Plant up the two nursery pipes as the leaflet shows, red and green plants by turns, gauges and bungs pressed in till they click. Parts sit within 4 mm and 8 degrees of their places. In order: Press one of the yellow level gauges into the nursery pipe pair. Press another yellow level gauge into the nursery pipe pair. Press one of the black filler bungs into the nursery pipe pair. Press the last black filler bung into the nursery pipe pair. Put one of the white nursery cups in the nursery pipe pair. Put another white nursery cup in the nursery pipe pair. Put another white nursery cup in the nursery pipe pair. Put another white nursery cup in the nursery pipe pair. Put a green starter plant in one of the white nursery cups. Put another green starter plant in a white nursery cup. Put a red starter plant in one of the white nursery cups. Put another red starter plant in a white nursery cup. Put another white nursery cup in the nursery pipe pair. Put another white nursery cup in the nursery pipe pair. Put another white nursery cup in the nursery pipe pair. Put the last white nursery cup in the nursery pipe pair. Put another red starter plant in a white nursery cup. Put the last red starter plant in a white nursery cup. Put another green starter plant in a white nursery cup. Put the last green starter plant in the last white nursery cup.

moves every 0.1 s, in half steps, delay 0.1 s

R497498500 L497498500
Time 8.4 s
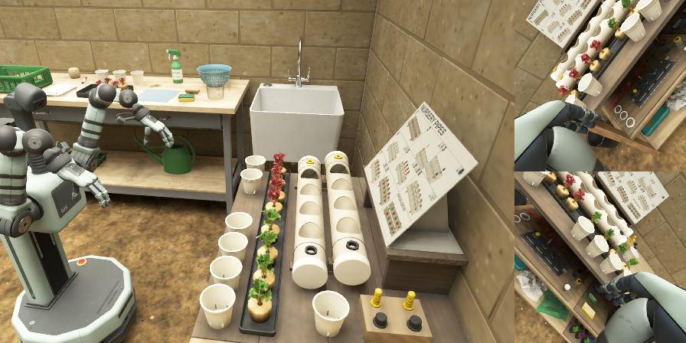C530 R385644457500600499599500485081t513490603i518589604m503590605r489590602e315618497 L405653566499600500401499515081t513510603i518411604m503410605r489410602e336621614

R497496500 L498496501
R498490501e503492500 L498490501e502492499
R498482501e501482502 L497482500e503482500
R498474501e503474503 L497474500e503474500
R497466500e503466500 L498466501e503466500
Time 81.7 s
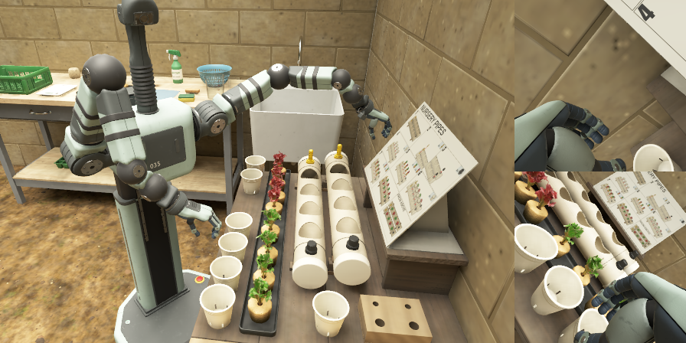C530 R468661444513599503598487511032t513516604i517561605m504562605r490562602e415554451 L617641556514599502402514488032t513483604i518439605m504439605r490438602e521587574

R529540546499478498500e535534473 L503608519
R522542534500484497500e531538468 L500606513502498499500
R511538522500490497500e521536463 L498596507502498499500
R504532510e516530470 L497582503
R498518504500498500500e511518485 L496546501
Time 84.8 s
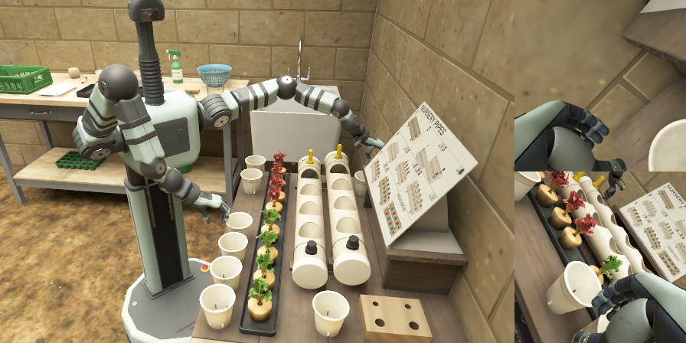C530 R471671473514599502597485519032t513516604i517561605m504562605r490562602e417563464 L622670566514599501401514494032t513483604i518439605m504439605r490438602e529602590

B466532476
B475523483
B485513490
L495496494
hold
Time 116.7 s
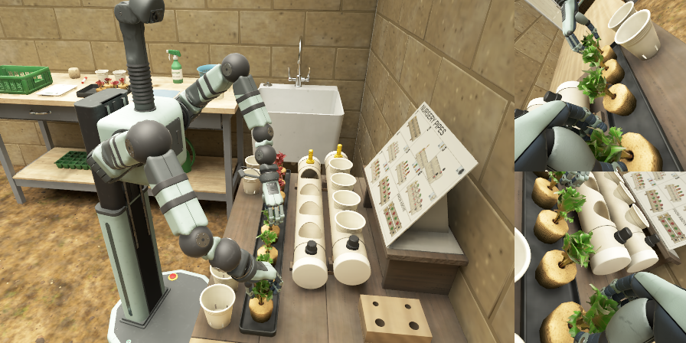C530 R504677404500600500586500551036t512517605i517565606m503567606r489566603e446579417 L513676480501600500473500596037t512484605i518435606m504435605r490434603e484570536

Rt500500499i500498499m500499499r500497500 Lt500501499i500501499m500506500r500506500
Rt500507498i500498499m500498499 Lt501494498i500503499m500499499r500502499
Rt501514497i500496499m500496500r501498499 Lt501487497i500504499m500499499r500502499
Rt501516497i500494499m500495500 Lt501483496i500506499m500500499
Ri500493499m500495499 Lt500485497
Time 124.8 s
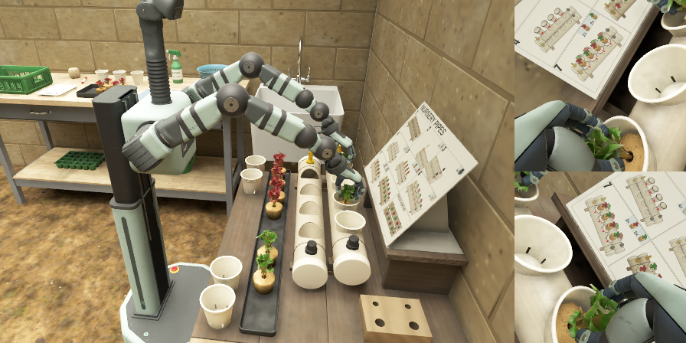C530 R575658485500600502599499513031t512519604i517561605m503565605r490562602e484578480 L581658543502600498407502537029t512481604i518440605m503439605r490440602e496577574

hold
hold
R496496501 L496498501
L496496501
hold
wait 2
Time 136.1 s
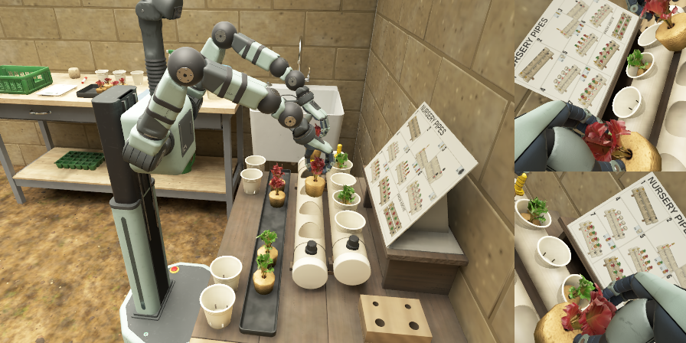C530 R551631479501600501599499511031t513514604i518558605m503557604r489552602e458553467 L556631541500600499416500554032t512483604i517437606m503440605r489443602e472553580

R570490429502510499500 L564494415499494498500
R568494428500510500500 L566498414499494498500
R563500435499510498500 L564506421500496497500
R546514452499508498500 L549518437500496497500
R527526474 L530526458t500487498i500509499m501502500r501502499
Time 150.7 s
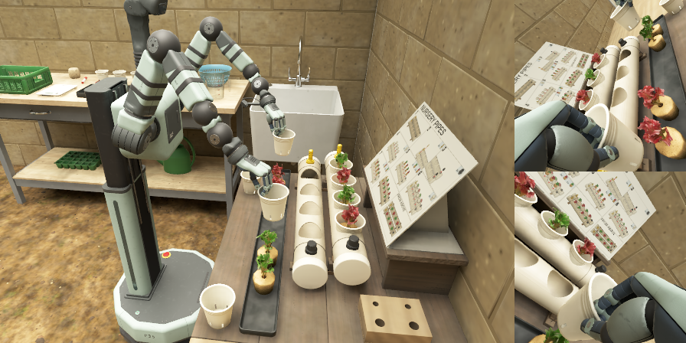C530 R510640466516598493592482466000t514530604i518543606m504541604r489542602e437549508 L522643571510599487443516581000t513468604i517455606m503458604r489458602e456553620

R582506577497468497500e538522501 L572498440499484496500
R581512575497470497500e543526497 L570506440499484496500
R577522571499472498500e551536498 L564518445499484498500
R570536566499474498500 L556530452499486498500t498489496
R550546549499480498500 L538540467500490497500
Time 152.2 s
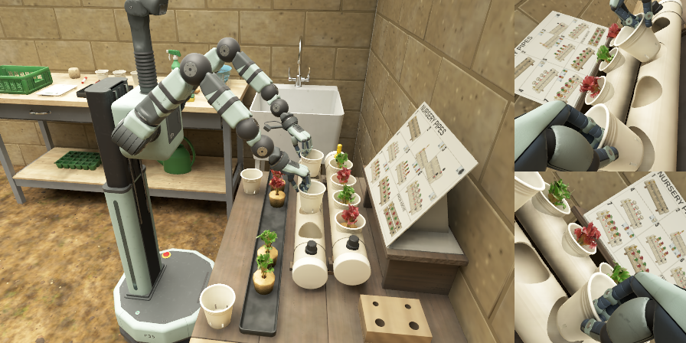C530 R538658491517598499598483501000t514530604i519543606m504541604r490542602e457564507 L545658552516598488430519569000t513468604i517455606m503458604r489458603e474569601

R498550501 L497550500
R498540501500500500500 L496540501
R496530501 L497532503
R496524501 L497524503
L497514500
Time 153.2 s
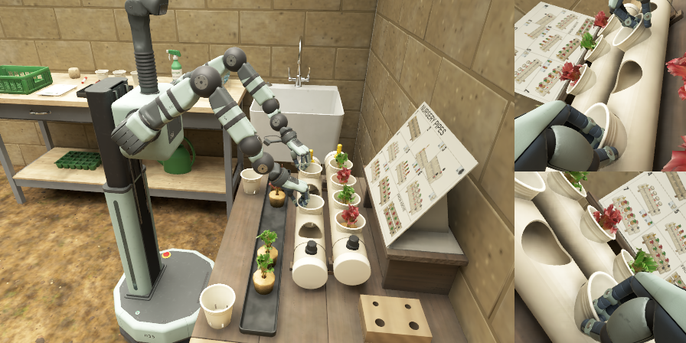C530 R538671491517599499599483501000t514530604i519543606m504541604r490543602e464573505 L545671552516598488430519569000t513468604i517455606m503458604r489457603e479577599

R497490500t500499500i500501500m500501500r500501500 L498490501t500501500i499500500m500499500r500499500
R497482500 L497482500i499499500
R496468501m500502500r500501500 L496468501i500499500m500498500r500499500
R493454498t500499500i500501500r500501500 L494454502t500501500i500499500r500499500
R480452480500506500500t500497500i500503500m500503500r500503500 L485456505500502500500t500503500i500497500m500497500r500497500
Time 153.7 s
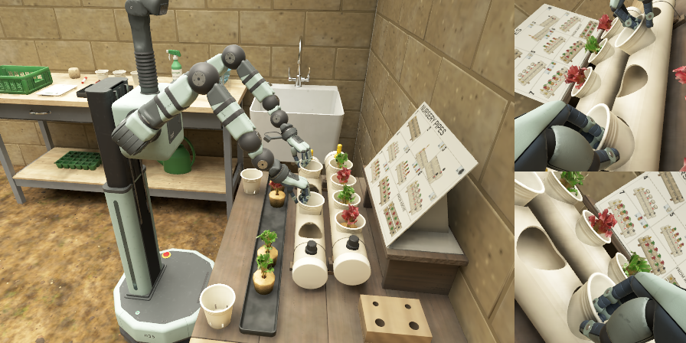C530 R538666491517599499599483501002t514528604i519544606m504542604r489544602e462570506 L545666552515598488430519569002t513470604i516454606m503457604r489456603e478575600

R464458455500514500500t499493500i500510500m500509501r500509500 L476466505500506500500t500507500i500491499m500491500r500492499
R447472432501522502500t499490500i500513499m500514501r500513500 L458476510500512500500t500510500i500489499m500488501r500488500
R436484420501526502500t499489500i499514500m500515501r500510500 L445484516501516502500t500511500i501488500m500486501r500486500
R430492415500528500500m500511500r500510500 L438490517501518502500i501491500m500490501
R430496415500528500500t500497500 L435494517501518502500i501495500m500494500r501493499
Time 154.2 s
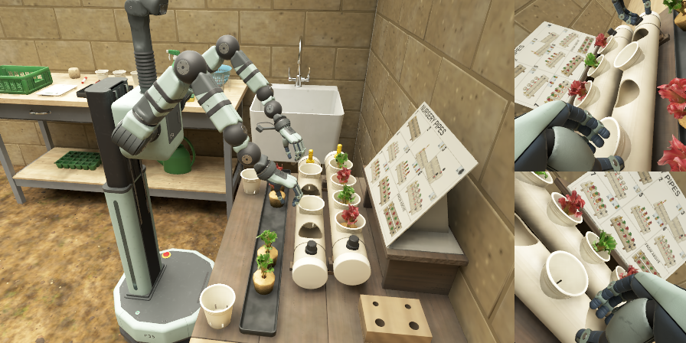C530 R526658475516599497597484484028t513517604i518559605m504557605r489557602e454562502 L536659554514598487437519575026t513481604i517441605m503443605r489442603e473567603

R431498414502528499500m499503500e484490472 L433498518501518502500t500501500
R431500414502528499500t500502500e485492471 L435500519501518502500
R432502416500528500500e486494465 L435500519503518503500
R432502416501530502500t500501500 L432502519501518504500
R431504417501528502500 L433504518500520503500
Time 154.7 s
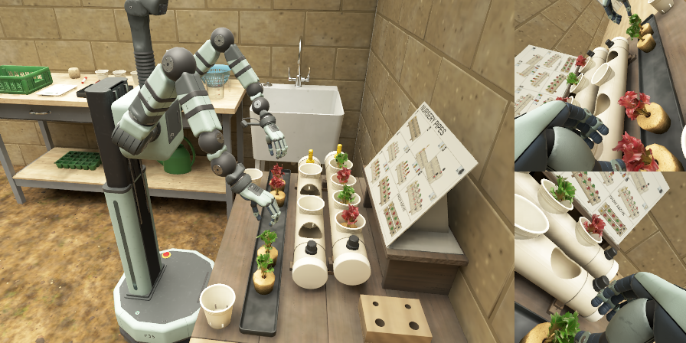C530 R508659452515599493590484459032t513517604i518561606m503562605r489562602e448558494 L518659559510599486450517585032t513483604i518438605m503439605r490437602e468561609

R430506415500528500500 L435508519501520502500
R431506414500528500500 L435512519501518502500
R431510414500528500500 L436516518501518502500
R434514417500528500500 L441522517501518502500
R434520417500528500500 L443528517503516503500
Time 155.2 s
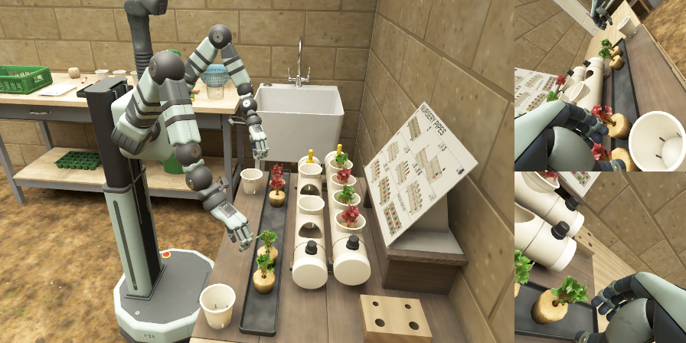C530 R489661429513599491576484437032t513517604i518561606m503562605r489562602e443558482 L501662563506599486465516592032t513483604i518438605m503439605r490437602e465559614

R436526420501528502500 L454534514500512503500
R443534428501524502500 L468536509500508503500
R458542449500518500500 L482536507
R474542470499510498500 L490530504500502500500
R488526489499504498500 L494516502
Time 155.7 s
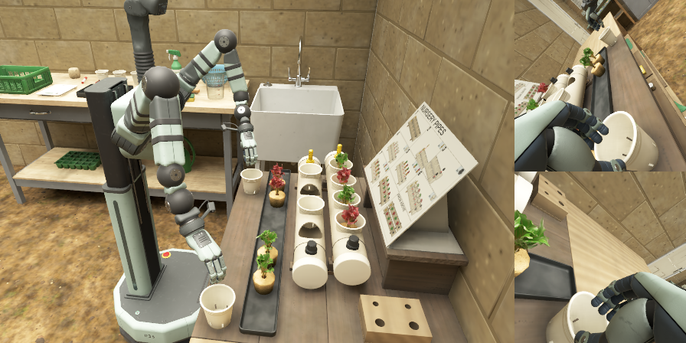C530 R475670411510599489562485423032t513517604i518561606m503562605r489562602e442564468 L492671565503599486472514595032t513483604i518438605m503439605r490437602e470564616

R494508500 L497504503
hold
hold
hold
hold
R500498503
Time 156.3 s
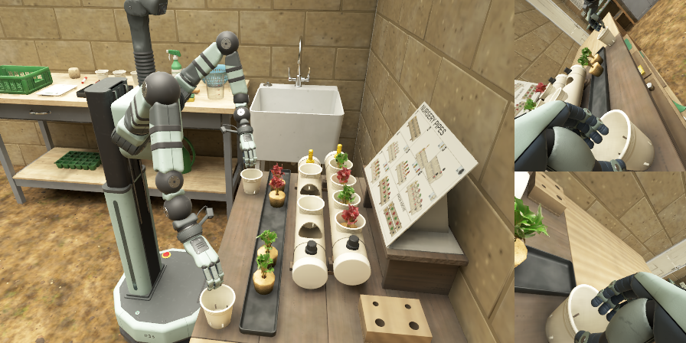C530 R474673410510599489561485422032t513517604i518561606m503562605r489562602e442567465 L492673566504599486473515595032t513483604i518438605m503439605r490437602e472566616

R501496504
hold
hold
hold
R494504500t500501500i500497499m500499500r500498500 L500516500500502500500t500498500i500501500m500501500r500501500
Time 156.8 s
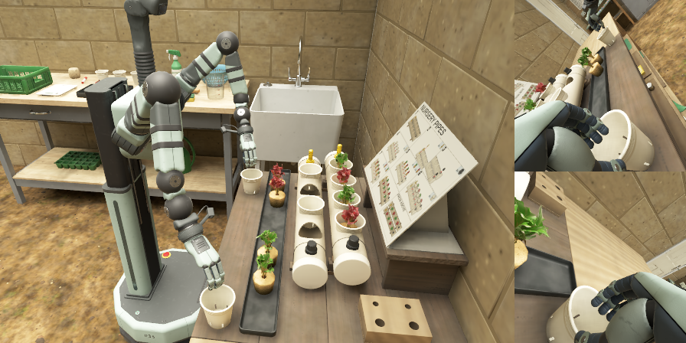C530 R474673410510599489561485422032t513517604i518561606m503562605r489562602e442567466 L492673565504599486473515595032t513483604i518438605m503439605r490437602e472566616

R489512499498502501500t500504500i500494499m500495500r500494500 L502532496502502499500t500495500i500504500m500504500r500504500
R489530499i500494500 L502540496t500495500
R494542500t500504500m500495500r500494500 L502536499t500495500i500504500m500504500r500504500
R497538500t500504500i500496500m500495500r500494500 L498528501t500496500i500504500m500504500r500504500
R498526501500500500500i500495500m500495500r500494500 L498518501t500496500i500504500m500504500r500504500
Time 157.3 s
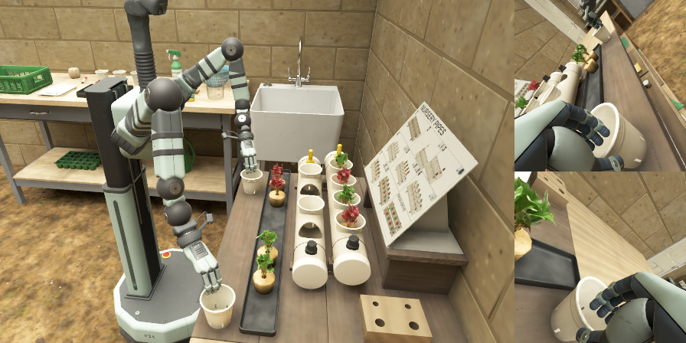C530 R473679410509599488560485422023t513521604i518556605m503557605r489556602e444571463 L492680565504599487474514595023t513478604i518442605m503443605r490441602e477572615

R497512503t500504500i500495500m500495500r500494500 L497508503t500497500i500504500m500504500r500504500
Rt500504500i500495500m500495500r500494500 Lt500497500i500504500m500504500r500504500
Rt500504500i500495500m500495500r500494500 Lt500496500i500504500m500504500r500504500
R500498503t500504500i500495500m500495500r500494500 Lt500496500i500505500m500505500r500504500
Rt500504500i500495500m500495500 Lt500496500i500505500m500505500r500504500
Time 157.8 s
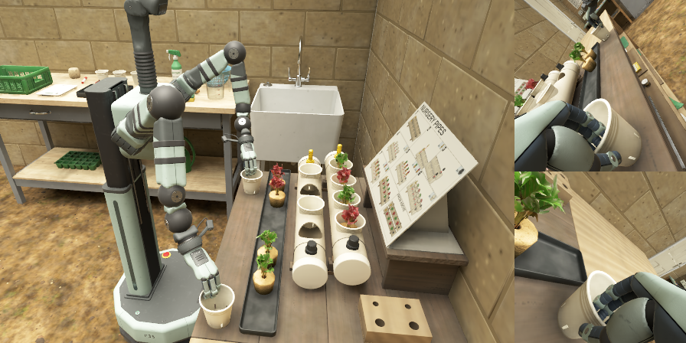C530 R472683410509599488560485422010t513526604i518549605m503549605r489547603e445574461 L492683565504599487474514595012t513473604i518448605m503449605r490447602e479574615

Rt500504500i500494500m500495500 Lt500496500i500505500m500505500r500504500
Rt500504500m500495500 Lt500496500i500505500m500505500r500504500
Rt500501500i500498499m500499500r500498499 Lt500496500i500505500m500505500r500504500
Rt500506498i499496498m500500499r500496499 Lt499495500i500505500r500504500
Rt501511496i499494497m501499498 Lt500496499i500502499m500500499r500507500
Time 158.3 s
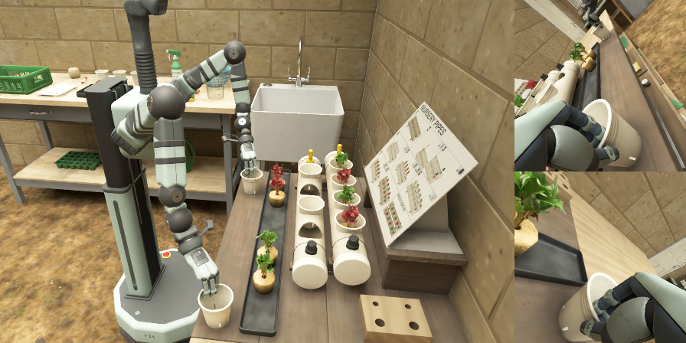C530 R473683410509599488560485422001t513529605i518543606m503542605r489543603e445574461 L492683565504599487474514595000t513468605i518454606m503456605r490453602e479574615

R498492501t501513495i499493497r501498499 L498494501t501491496i500504497m500500498r500505500
R500458503t501513495i500492497m500498499r501498499 L498466501t501486494i499507496m501502498r500502499
R501420507500498500500t500512496 L500434500r500502499
R506396513500496500500t500511496 L503410500i499509497
R515390521499494498500i499491497 L507402496r500502499
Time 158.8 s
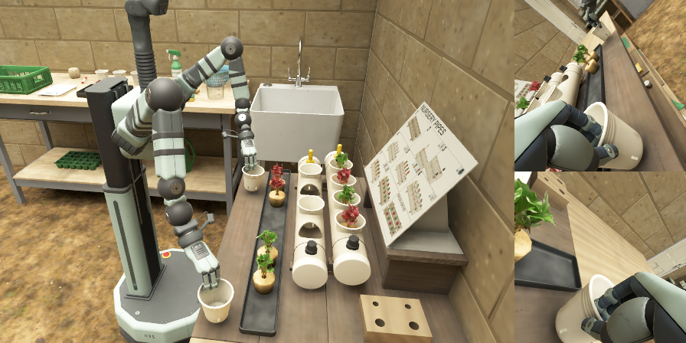C530 R474675410509599489561485422000t514531604i518544606m503541603r489542603e443568465 L493676564504599487474514595000t514466604i517455605m504458604r490456602e474568615

R532396533499490498500 L516402488500498500500t500489496
R546408544498486501500 L526406481500496500500
R557424554498482501500 L539416472499494498500
R568436563497478500500 L548426464499492498500
R574450568499476498500 L559438455497490500500
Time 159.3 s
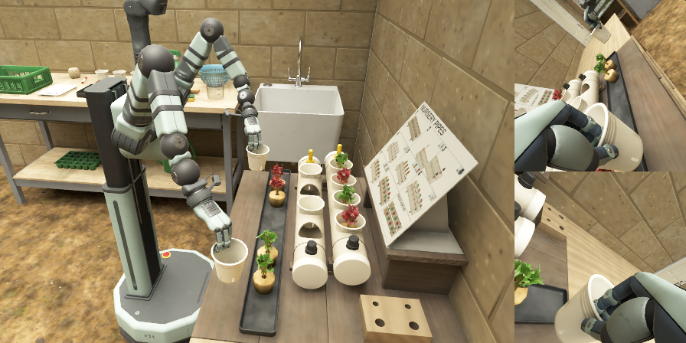C530 R484649419511599489569484429000t514531604i519543606m503541603r489542603e437553483 L498651560505599486471514595000t514467604i517455605m504458604r489457602e457553614

R578462572499476498500 L566452448496490498500
R581476575499476498500 L572472446497490497500
R582486577497474500500 L575486443497488497500
R581494575497474497500 L575496440497488497500
R582498577497474497500 L575502440497488497500
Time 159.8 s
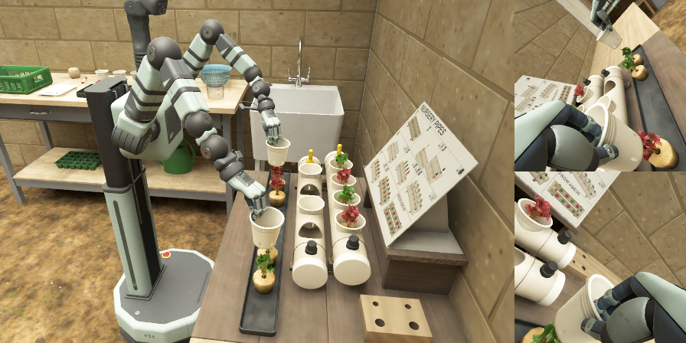C530 R505640438514598490583483447000t514531604i519543606m503541603r489542603e440552496 L517641546507599485462516591000t514467604i517455605m504458604r489457602e460555606

R582504577499474498500 L575508440497488497500
R581510575497474500500 L572516443497488497500t499488496i500508497
R578522572497474497500 L568526447497490497500
R570536566497478497500 L559536455497490497500
R549546548499484498500 L539544469
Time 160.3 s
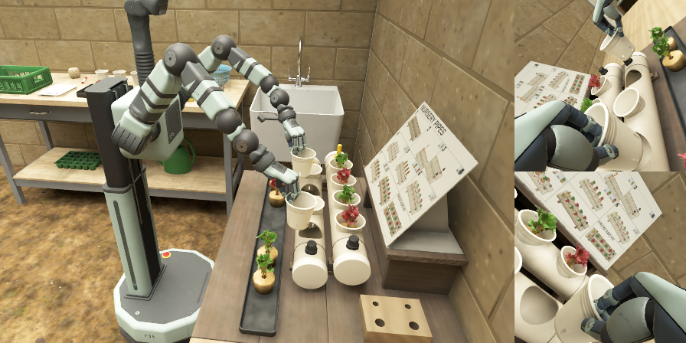C530 R528643458518598491593480468000t514531604i519543606m503541603r489542603e449557501 L537644530510598485454518587000t514467604i518455606m504458604r489457602e471568594

R526546527 L520542483497496497500
R508528512500496500500 L506524498
hold
L495498504502500499500
hold
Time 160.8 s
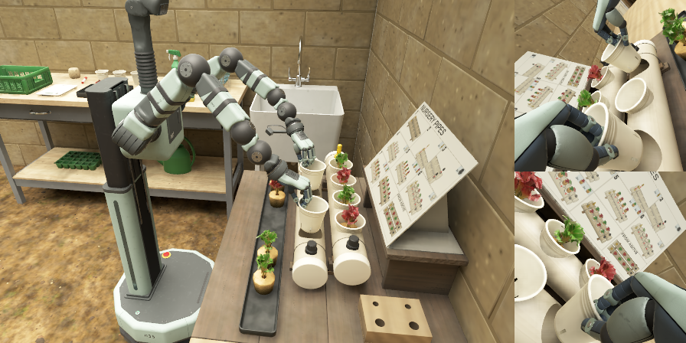C530 R536652465518598492595480476000t514531604i519543606m503541603r489542603e456564501 L544653525512598484451520585000t514467605i518455606m504458604r489457602e476576590

L498500501
hold
hold
R497518503502500493500e514514498 L496518501502500499500
R496538501502500487500 L493538498504498499500t498489496r501503499
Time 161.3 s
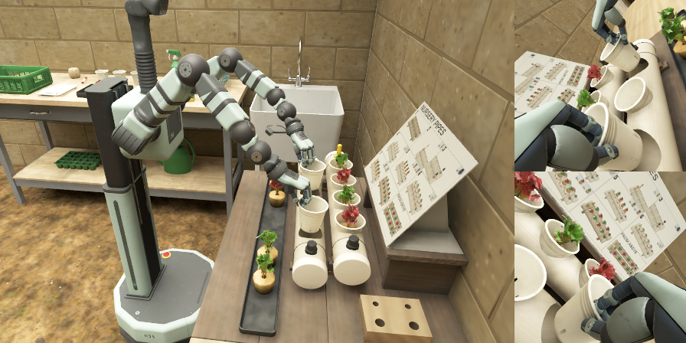C530 R536652465518598492595480476000t514531604i519543606m503541603r489542603e456564501 L544653526512598485451519585000t514467605i518455606m504458604r489457602e476576590

R496554501 L496554498
R498558501 L499558498
R498554501 L498554501
R498542501t499511496i498491496r501496498 L498542504
R497530503 L497532503
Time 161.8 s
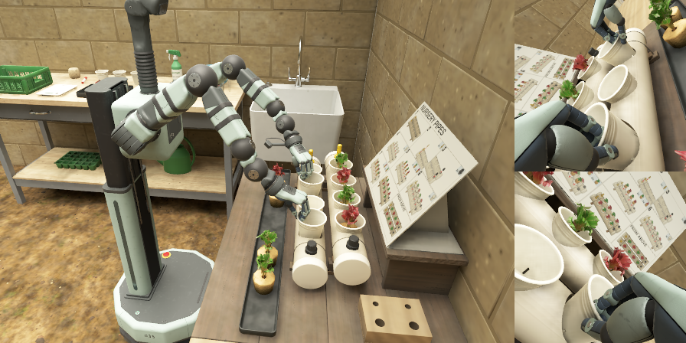C530 R536666465523597493594476475000t514531604i519543606m503541603r489542603e462571499 L543666525512598487450518585000t513467605i518455606m504458604r490457602e479583587

R497524503 L497524503
R497514503 L497514503
hold
hold
hold
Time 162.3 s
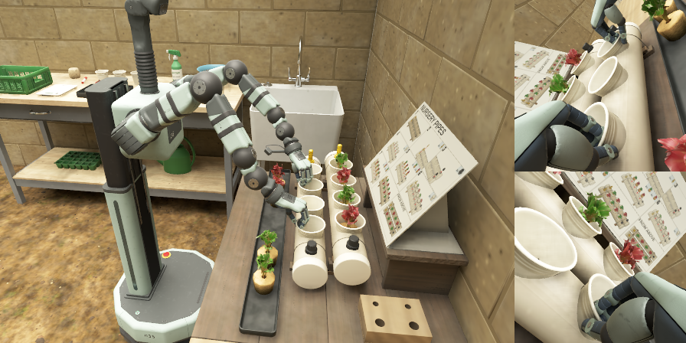C530 R536671465524597493594475476000t513531604i517543605m503541603r490542602e465575498 L543672525513598487450518585000t513467605i518455606m504458604r490457602e481586586

hold
hold
R497496503
hold
hold
hold
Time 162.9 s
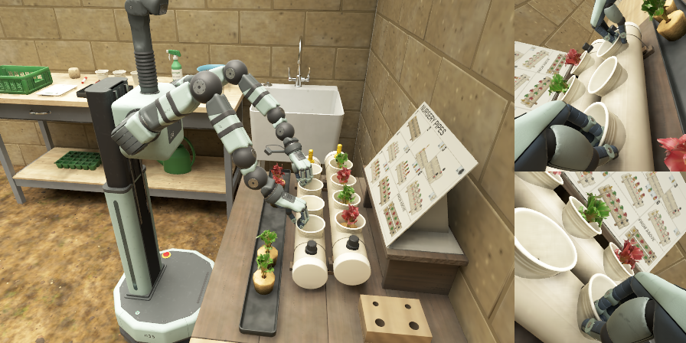C530 R535671465524597493594475476000t513531604i517543605m503541603r490542602e465574498 L543672525513598487450518585000t513467605i518455606m504458604r490457602e481586586

Rt500506498i500496498r500499499 L497496503t499494498i500504499m500501500r500502499
R498494501t500501500i500499500r500499500 L497494503t500499500i500501500m500501500r500501500
R498490501t500499500i500501500m500501500r500501500 L497490503t500501500i500499500m500499500r500499500
R497482503 L497484503
R497468503t500499499i500501499m500502500r500501500 L497468503t500501500i500499500m500498500r500498500
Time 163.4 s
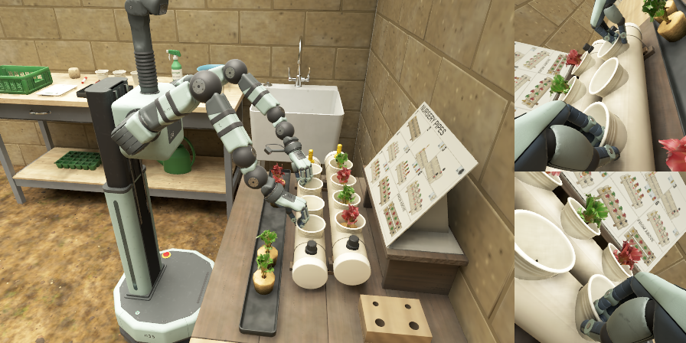C530 R535670465524597493594475475001t513529604i517544606m503541603r490543603e464574498 L543671525513598487450518585000t514468605i518454606m504457604r490456603e480586587

R495454507500498500500t500499500i500501500m500502500r500502500 L498450504i500498500m500498500r500498500
R494448529498490501500t500495500i500506500m500506501r500505500 L499438514500498500500t499505499i500494499m500495500r500495500
R489454557498480504500t500491500i500512500m500512501r501508499 L495436528501494502500t499508499i500491499m500491500r500490500
R484466583497470505500t500489500i500514500m500515501r500511500 L495440555501486504500t499510500i500490500m500488501r500489499
R483478597497464508500t499488500i500513500m500515501r500513500 L496446578501480504500t499511500i500489500m500487501r500488500
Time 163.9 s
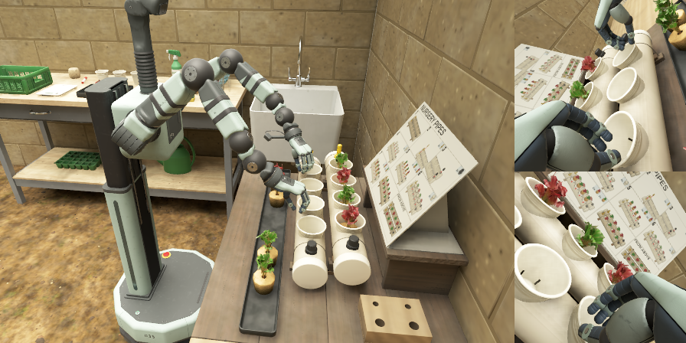C530 R534659473523597495596477485016t513523604i517552605m503550604r490549602e459567502 L543657529512598488447517583013t513474604i518447605m504450604r490448603e476577589

R483486602497462508500t499488500i500512500m500513501r499515500 L496456593501476504500t500511500i500490500m500487501r500488500
R483492602497460508500t500488501i500511500m500512501r500512500 L496468599502474506500t500512500i500489500m499488500r500488500
R483496602497460508500t500488500i500511500m500512500r500513500 L495476602504474507500t500512500i500489500m499488500r500488500
R484496601497460508500t500489500i500511500m500512500r500513500e491494513 L495482602504474507500t500512500i500489500m500488500r500488500
R484498601498462510500t500489500i500511500m500511500r500514500e492494507 L495486602502474506500t500512500i500489500m500488500r500488500
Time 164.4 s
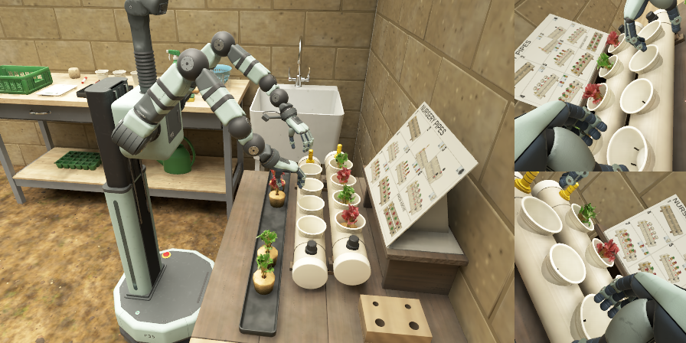C530 R530656500516599498596484521053t513505605i517571606m503571605r490569602e455562511 L542648554510599492429512569048t513491605i518430605m503431605r490430602e469563600

R481498601499462508500t500489500i500511500m500511500r500513500e496496501 L495488602502474506500t500512500i500489500m500489500r500489500
R483500599498462507500t500489499i500511500m500511500r500512500e499500508 L495492602504474507500t500512499i500491500m500489500r500489500
R484502601497462508500i500509499m500510500r500510500e504504507 L494494603504472507500t500510498i500491499m500489500r500489500
R484504601497460508500e508508503 L495496602504472505500t500507499i500493499
R483506599497460508500e513512497 L495496602504474505500
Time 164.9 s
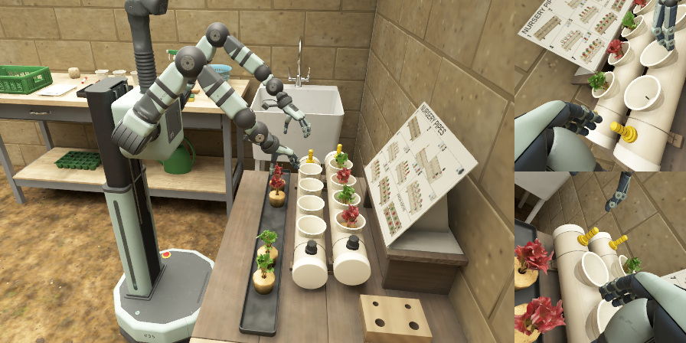C530 R526657527509600500584492554081t512490603i517588605m503588606r489589603e453561513 L541646582505600496413507550081t512508604i518414605m503413605r490412603e463557612

R481510601497462508500e518518503 L496502599502474506500
R483514597498464507500e525524505 L495508592502476506500
R486524581500470506500e529530509 L495520573502480506500
R490530556500478506500e528532505 L497526548503486503500
R494520529500488503500e518524500 L498518523
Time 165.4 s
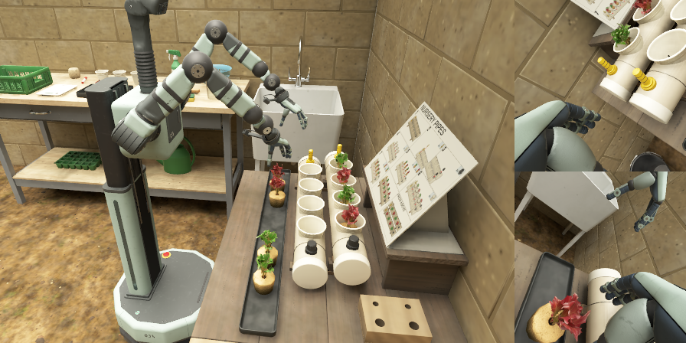C530 R523661552503600500563499577081t512489603i517589604m503589606r490590603e457565515 L540649605501600499405501530081t512511603i518411604m503410605r490410603e461556620

hold
hold
hold
hold
R499500498 L499500498
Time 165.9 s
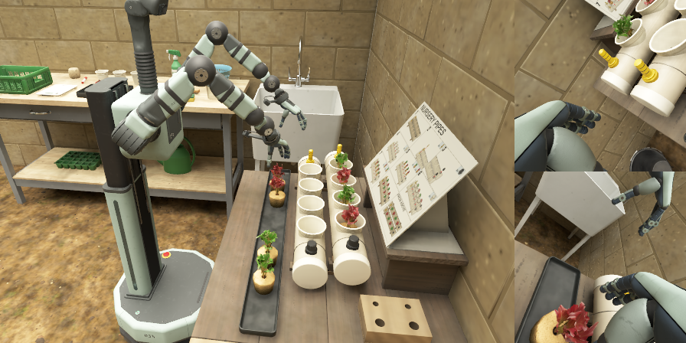C530 R522663554502600500561499580081t512489603i517589604m503589606r490590603e459567515 L540650607501600499404501529081t512511603i518411604m503410605r490410603e461557621

R499502496 L499502496
hold
hold
R497500497 L497498497
hold
hold
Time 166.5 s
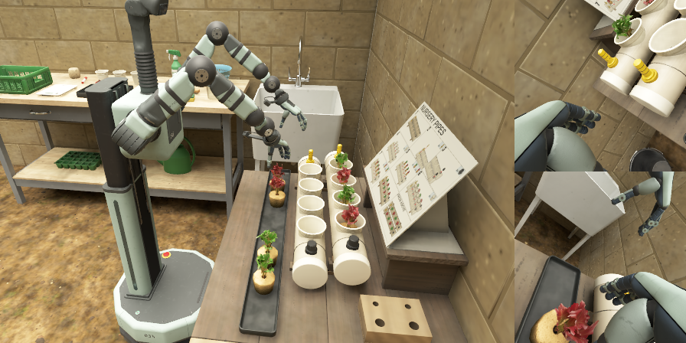C530 R523663553502600500561499579081t512489603i517589604m503589606r490590603e459568515 L540651606501600499404501529081t512511603i518411604m503410605r490410603e462557621

hold
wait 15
R503506503500498500500t500507501i500496501m500499499r500498500
R508516506t500510502i500492501m500495500r500494500
R507538505500498500500t500512501i500490501m500492500r500491500
R503556503t500512500i500490500m500490500r500490499e531540497
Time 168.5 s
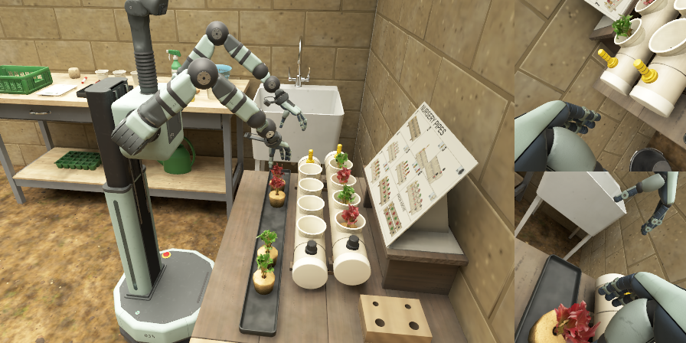C530 R524666554502600499560499580075t513496604i517583605m503586605r490586603e461570515 L540651606501600499404501529081t512511603i518411604m503410605r490410603e462557621

R498552501t500511500i500490500m500489500r500490499e529538485
R499536498t500511500i500489500m500489500r500490500e521528487
R497518497t500511500i500489500m500489500r500489500e512518495
Rt500511500i500489500m500489500r500489500
Rt500511500i500489500m500489500r500489500
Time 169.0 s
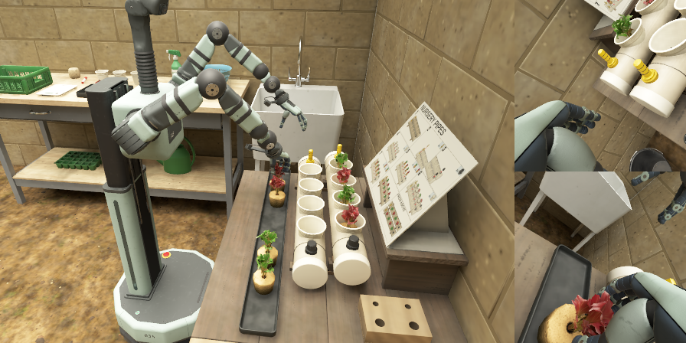C530 R524676554502600499560500580042t513514605i517566606m503570605r490570602e466577513 L540651606501600499404501529081t512511603i518411604m503410605r490410603e462557621

R497498500t500510500i500489500m500488500r500489500
Rt500499500i500498500m500494500r500491500
Rt501505498i500496498m500500499r500496500
Rt501512497i500494498
Rt501517496i500492498m500500499
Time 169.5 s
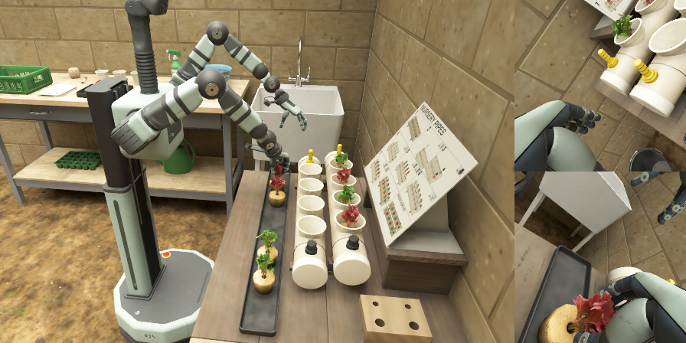C530 R524676555502600499560499580032t513516605i517561605m503562605r490557602e466577513 L540651606501600499404501529081t512511603i518411604m503410605r490410603e462557621

Rt501514497m500498499
Ri500491498m500496499r500498500
R499480498
R497446497
R499414493499502498500
R500398487499504498500
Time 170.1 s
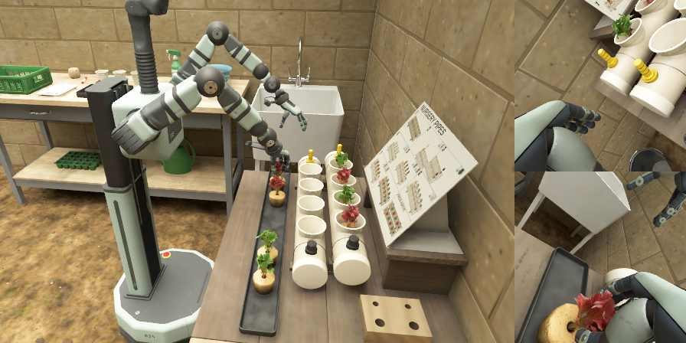C530 R524672555502600499560500580031t513518604i518560605m503563605r490557602e464574513 L540651606501600499404501529081t512511603i518411604m503410605r490410603e462557621

R504394478500508500500
R511398467500512500500
R518404453500520500500
R521414439500526500500
R525430425500530500500
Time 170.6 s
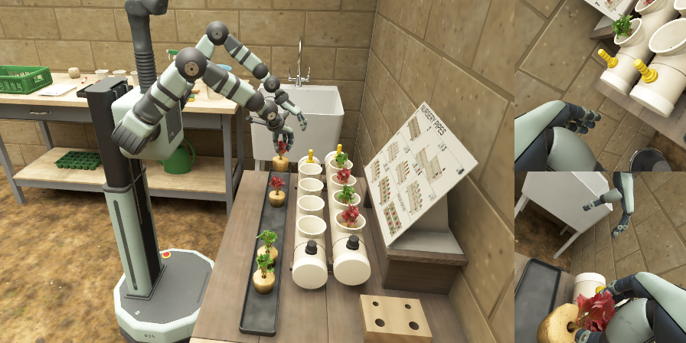C530 R527645548502600499567500574031t513518604i518560605m503563605r490557602e452560509 L540651606501600499404501529081t512511603i518411604m503410605r490410603e462557621

R530446416502534499500
R532460409502536499500
R532474409500536500500
R532484409500538500500
R531494410499538498500t499513497
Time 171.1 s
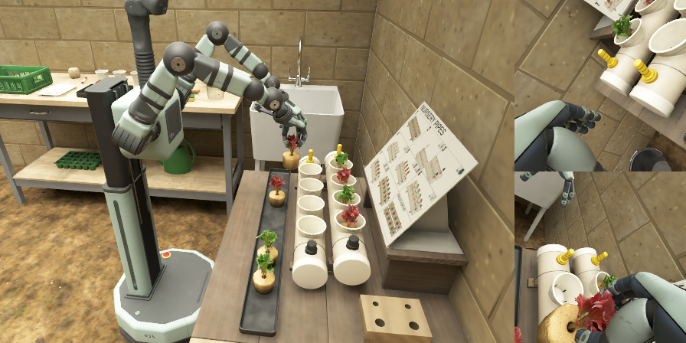C530 R535632525502600499587499550031t513518604i518560605m503563605r490557602e447556501 L540651606501600499404501529081t512511603i518411604m503410605r490410603e462557621

R532500409500538497500
R532506409502536499500
R531514410500536500500
R530522413499536498500
R525534428499530498500
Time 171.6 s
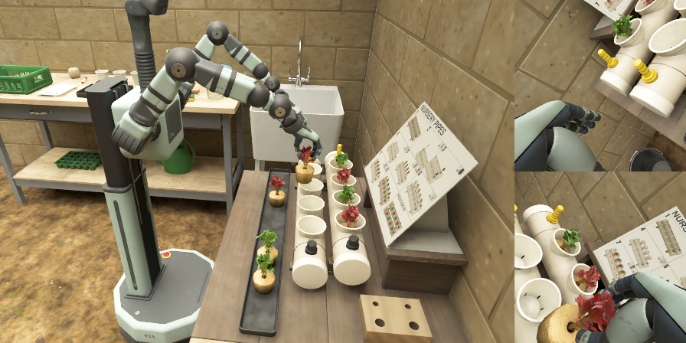C530 R544633501501600499598499518031t512518604i518560605m503563605r489557602e450559496 L540651606501600499404501529081t512511603i518411604m503410605r490410603e462557621

R516542452500520500500
R506536476500510500500
R501516492
hold
hold
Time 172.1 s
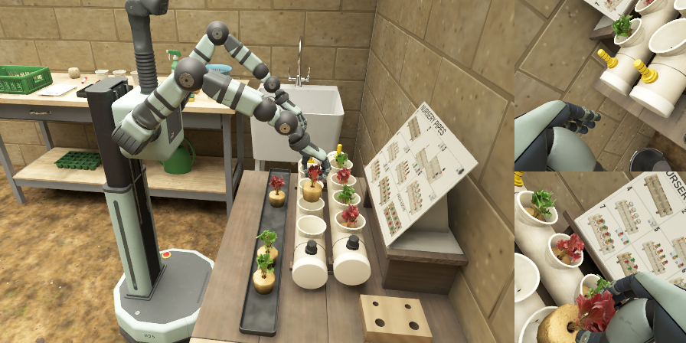C530 R548642489501600499600499501031t512518604i518560605m503563605r489557602e455564493 L540651606501600499404501529081t512511603i518411604m503410605r490410603e462557621

hold
hold
hold
R497498503
hold
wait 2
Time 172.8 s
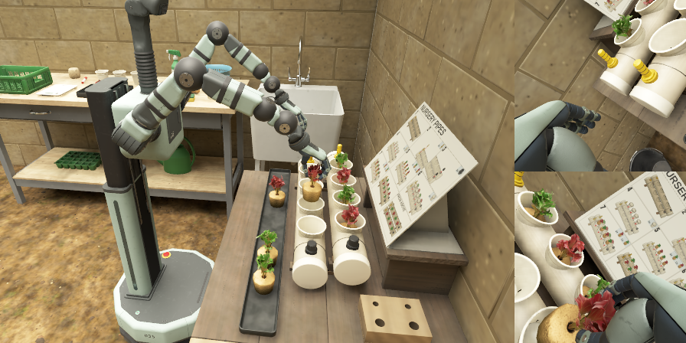C530 R548642490501600499600499502031t512518604i518560605m503563605r489557602e455564494 L540651606501600499404501529081t512511603i518411604m503410605r490410603e462557621

R496522495499502496500t501513497m501496499r500498499
R493546492499504493500
R493564495
R496570498
R497568500
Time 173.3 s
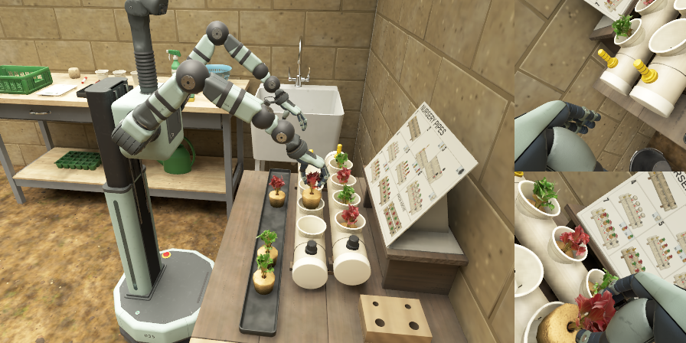C530 R547650489504600498600496500031t512519604i518560605m504563605r489556602e457567493 L540651606501600499404501529081t512511603i518411604m503410605r490410603e462557621

R497556500
R497542500
R497532500
R497516500
hold
